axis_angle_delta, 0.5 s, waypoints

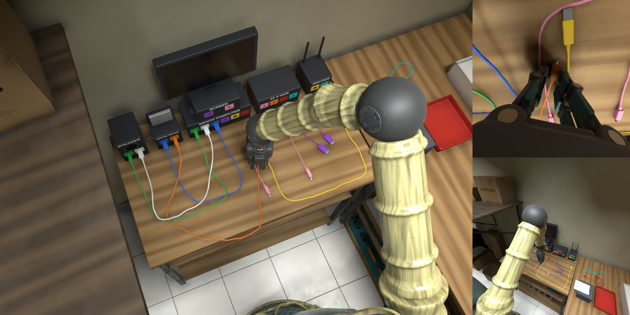R 677 -112 23, -1 0 -100, -39 -92 0, 22. Camera 206 136 1320, 36 -13 -92, -36 -93 -1

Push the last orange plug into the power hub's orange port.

position: 0.0 0.0 0.0; rotation: -0.47 -0.38 0.79 0.1; gripper: 0.0
